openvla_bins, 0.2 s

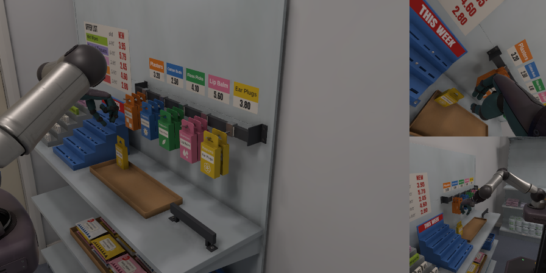R -333 -55 1307, 32 90 29, 77 -43 48, 14, tips 15 33 125, 24 61 125, 7 62 125, -10 40 66, -21 39 59. Base. Camera 642, 1 -93 -37

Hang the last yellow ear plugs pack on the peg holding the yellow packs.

136 139 154 128 129 128 37 128 128 128 128 128 128 128 128 128 128 128 128 128 128 128 128 128 128
